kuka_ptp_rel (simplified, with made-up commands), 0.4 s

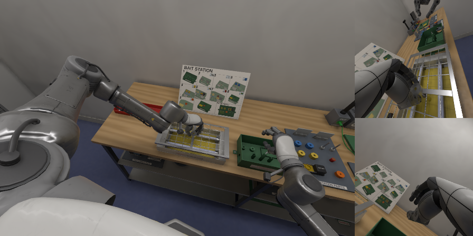R joints 8 43 -41 111 -43 -28 82, 608 -182 212, 67 22 -71, 68 22 71, 25, tips 15 30 134, 26 71 136, 7 71 136, -11 44 71. L joints 65 55 -106 107 10 -24 76, 586 133 108, 3 -4 -100, -71 70 -5, 25, tips 14 -25 134, 26 -67 135, 7 -65 135, -11 -47 60. Torso joints 864. Base. Head 24 49. Camera 128 30 760, 60 26 -75, 40 -92 0

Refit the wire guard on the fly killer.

R: PTP_REL {A1 0.02, A2 -0.01, A3 0.02, A4 -0.07, A5 0.01, A6 0.05, A7 0.02}
R: GRIP(24.8)
L: PTP_REL {A1 -0.39, A2 -0.23, A3 0.22, A4 -0.50, A5 -0.08, A6 0.37, A7 0.00}
L: GRIP(10.4)
L: SET_thumb({thumb_x -1.0, thumb_y -0.1, thumb_z 0.0})
